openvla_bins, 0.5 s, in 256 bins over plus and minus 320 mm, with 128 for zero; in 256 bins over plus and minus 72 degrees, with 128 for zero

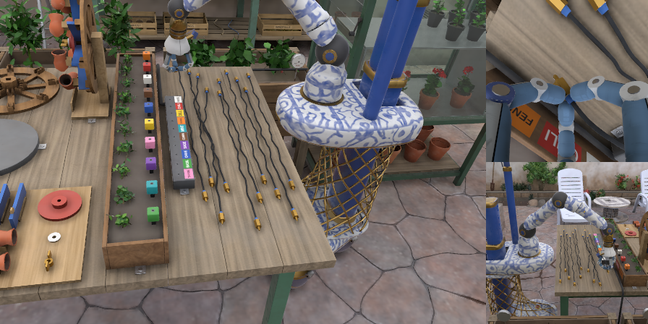R -252 -349 1575, -16 65 75, 36 74 -57, 9, tips 0 -11 131, 12 6 132, -12 6 132. Base. Camera 805, 9 -77 -63

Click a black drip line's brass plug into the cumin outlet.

128 127 126 123 129 127 0 128 128 128 128 128 128 129 128 128 128 128 128
